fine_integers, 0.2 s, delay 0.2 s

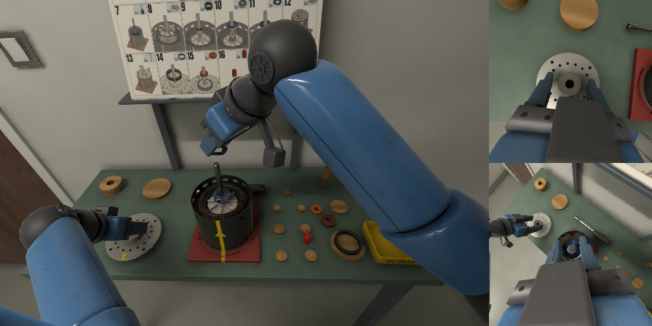R 473 189 1068, 45 45 -77, 70 -71 0, 35. L 468 445 827, 57 -7 -82, -12 -99 0, 66. Base. Camera 105 140 1314, 77 -1 -64, -5 -100 -5
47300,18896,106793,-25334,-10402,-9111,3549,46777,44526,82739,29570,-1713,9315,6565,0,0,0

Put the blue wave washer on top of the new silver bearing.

47231,19592,105136,-25066,-10651,-9085,17,46770,44480,82774,29569,-1722,9320,6565,17,14,0
